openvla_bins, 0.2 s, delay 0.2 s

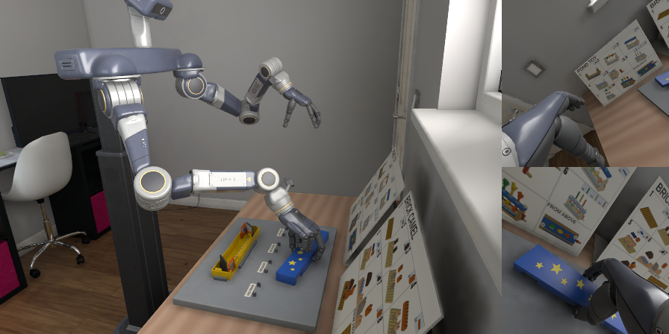R 156 245 986, 5 95 30, 86 11 -50, 46, tips 15 14 124, 24 75 125, 7 75 125, -10 40 61, -21 40 55. L 186 -159 1299, 5 95 30, -94 -5 32, 96, tips 15 12 123, 21 -106 124, 4 -106 125, -13 -107 122, -28 -104 102. Base. Camera 579, -5 -95 -30

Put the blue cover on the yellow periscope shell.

113 110 125 128 125 127 83 128 128 128 128 128 128 128 128 128 128 128 128 128 128 128 128 128 128 128 128 128 255 128 128 128 128 128 128 128 128 128 128 128 128 128 128 128 128 128 128
